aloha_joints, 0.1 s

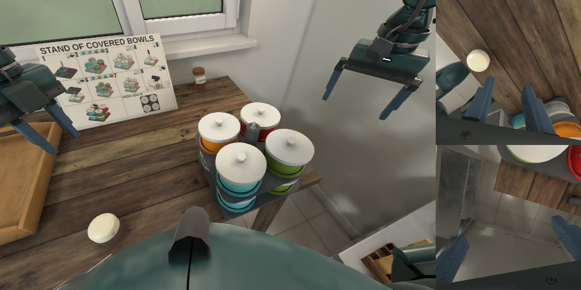R joints 98 69 -78 103 -82 109 -99, 419 -360 247, 0 0 -100, 70 71 0, 110. L joints 137 61 -123 116 -61 87 109, 375 261 244, -5 -11 -99, 88 -48 1, 36. Torso joints 319. Base. Camera 108 -9 486, 67 -7 -74, -11 -99 0
[2.386, 1.071, -2.152, 2.018, -1.070, 1.517, 1.897, 0.33, 1.715, 1.200, -1.357, 1.797, -1.431, 1.896, -1.734, 1.00, 0.319, 0.000, 0.000, 0.000]

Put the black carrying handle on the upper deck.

[2.405, 1.208, -2.155, 1.978, -1.168, 1.644, 1.773, 0.33, 1.714, 1.200, -1.358, 1.798, -1.432, 1.896, -1.734, 1.00, 0.319, 0.000, 0.000, 0.000]
